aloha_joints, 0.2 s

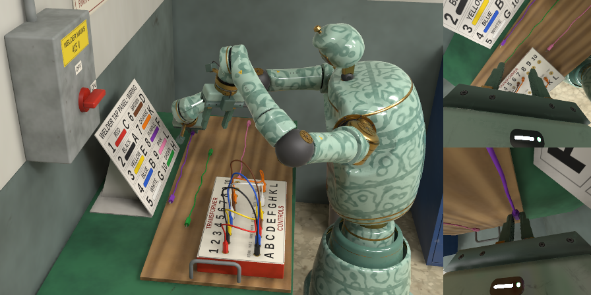R joints 108 -7 -107 39 130 -145 9, 649 -142 51, 1 -71 -71, 100 1 0, 14. L joints 134 55 -80 102 152 -127 35, 516 264 284, 26 -14 -96, -87 -47 -17, 52. Torso joints 184. Base. Camera 327 1690 993, 10 -87 -48, -99 -12 1
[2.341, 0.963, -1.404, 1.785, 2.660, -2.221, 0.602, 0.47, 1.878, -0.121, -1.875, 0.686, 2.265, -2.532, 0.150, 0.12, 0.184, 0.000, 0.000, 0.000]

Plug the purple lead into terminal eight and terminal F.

[2.341, 0.963, -1.404, 1.785, 2.660, -2.221, 0.603, 0.47, 1.878, -0.122, -1.875, 0.684, 2.265, -2.533, 0.150, 0.00, 0.184, 0.000, 0.000, 0.000]
